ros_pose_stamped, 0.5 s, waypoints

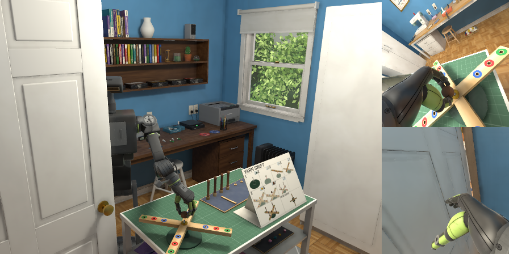R 392 -283 535, 70 51 -50, 69 -66 29, 96, tips 15 -12 123, 21 106 124, 4 106 125, -13 107 122, -28 104 102. L 635 308 133, 0 -1 -100, -62 -78 1, 26, tips 15 -26 124, 24 -66 125, 6 -67 125, -10 -42 56, -22 -41 51. Base. Camera 1803 33 886, -93 24 -27, 25 97 1
right_pose: {position: {x: 0.3919, y: -0.2827, z: 0.5351}, orientation: {x: -0.766, y: -0.404, z: -0.495, w: 0.072}}
right_gripper: {position: 0.0960}
right_thumb: {thumb_x: 0.0149, thumb_y: -0.0120, thumb_z: 0.1231}
right_index: {index_x: 0.0211, index_y: 0.1056, index_z: 0.1242}
right_middle: {middle_x: 0.0039, middle_y: 0.1063, middle_z: 0.1253}
right_ring: {ring_x: -0.0125, ring_y: 0.1067, ring_z: 0.1216}
right_little: {little_x: -0.0281, little_y: 0.1044, little_z: 0.1022}
left_pose: {position: {x: 0.6347, y: 0.3080, z: 0.1326}, orientation: {x: 0.944, y: -0.330, z: -0.001, w: 0.003}}
left_gripper: {position: 0.0260}
left_thumb: {thumb_x: 0.0149, thumb_y: -0.0259, thumb_z: 0.1240}
left_index: {index_x: 0.0242, index_y: -0.0664, index_z: 0.1254}
left_middle: {middle_x: 0.0061, middle_y: -0.0674, middle_z: 0.1250}
left_ring: {ring_x: -0.0104, ring_y: -0.0421, ring_z: 0.0560}
left_little: {little_x: -0.0219, little_y: -0.0414, little_z: 0.0508}
base: {forward: 0.0000, left: 0.0000, turn_left: 0.000}

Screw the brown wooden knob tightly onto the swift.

right_pose: {position: {x: 0.3918, y: -0.2828, z: 0.5350}, orientation: {x: -0.766, y: -0.404, z: -0.495, w: 0.072}}
left_pose: {position: {x: 0.6342, y: 0.3087, z: 0.1195}, orientation: {x: 0.945, y: -0.326, z: -0.005, w: 0.000}}
left_gripper: {position: 0.0111}
left_thumb: {thumb_x: 0.0170, thumb_y: -0.0488, thumb_z: 0.1168}
left_index: {index_x: 0.0225, index_y: -0.0548, index_z: 0.1222}
left_middle: {middle_x: 0.0054, middle_y: -0.0566, middle_z: 0.1214}
left_ring: {ring_x: -0.0106, ring_y: -0.0423, ring_z: 0.0558}
left_little: {little_x: -0.0215, little_y: -0.0414, little_z: 0.0508}
base: {forward: -0.0001, left: 0.0002, turn_left: 0.000}
